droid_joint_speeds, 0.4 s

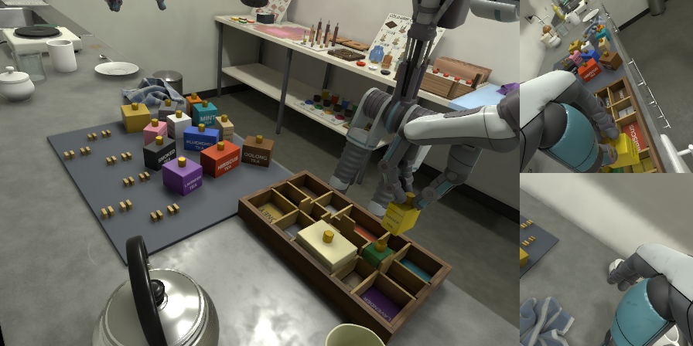R joints 19 68 12 108 66 -79 13, 590 -572 1163, 0 0 -100, 100 0 0, 119, tips 21 -14 152, 30 130 154, 6 130 155. L joints 87 74 -86 105 117 -60 -62, 569 344 1051, 2 -1 -100, -14 99 -2, 5, tips 21 -44 153, 35 -70 155, 9 -70 154. Torso joints 555. Base. Camera 1030 478 1339, -57 -59 -56, -76 64 10

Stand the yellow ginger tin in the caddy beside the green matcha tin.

[-0.01, 0.00, 0.01, 0.01, 0.00, 0.00, 0.00, 0.00, 0.000, 0.000, 0.000, 0.000, 0.000, 0.000, 0.000, 0.000, 0.000, -0.05, 0.02, 0.00, -0.01, 0.00, 0.01, -0.07, 1.00, 0.003, 0.000, 0.000, 0.000, 0.000, 0.000, 0.000, 0.000, 0.000, 0.000, 0.000, 0.000, 0.000]
